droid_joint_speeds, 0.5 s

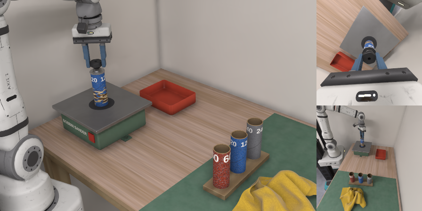R joints 0 -2 112 0 70 155, 443 -1 234, 0 1 -100, -42 91 1, 37. Torso joints 378. Camera -553 -755 773, 76 42 -50, 45 -89 -6

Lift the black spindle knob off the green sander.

[0.00, 0.00, 0.00, 0.00, 0.01, -0.92, 0.76, 0.000]
